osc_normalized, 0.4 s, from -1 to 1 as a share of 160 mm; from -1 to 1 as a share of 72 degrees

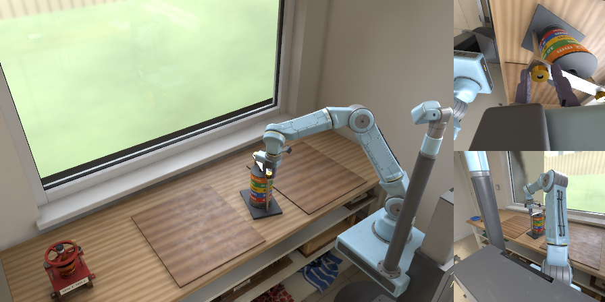R 431 383 235, 0 0 -100, 94 34 0, 32. Base. Camera -533 1281 1241, 68 -47 -56, -57 -82 -1

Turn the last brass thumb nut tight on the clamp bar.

[0.043, -0.026, 0.002, -0.001, 0.002, 0.447, 1.00, 0.000, 0.000, 0.000]
